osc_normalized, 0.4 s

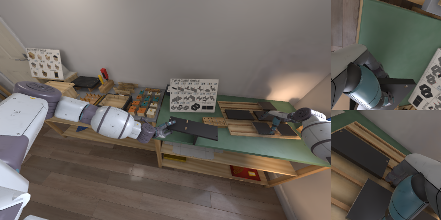R 774 -660 80, 0 0 -100, 99 10 0, 114, tips 21 -10 153, 29 122 156, 6 127 154. L 618 42 123, 73 -68 -1, 1 0 100, 10, tips 21 -37 155, 30 -67 154, 6 -68 153. Base. Camera 131 14 754, 70 12 -71, 17 -99 0

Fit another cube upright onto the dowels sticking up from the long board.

[0.010, -0.018, -0.126, -0.001, 0.000, -0.014, -0.93, 0.000, 0.000, 0.000, 0.000, 0.000, 0.000, 0.000, 0.000, 0.000, 0.000, 0.000, 0.000, 0.000, 0.000, 0.000, 1.00, 0.000, 0.000, 0.000, 0.000, 0.000, 0.000, 0.000, 0.000, 0.000, 0.000, 0.000, 0.000]
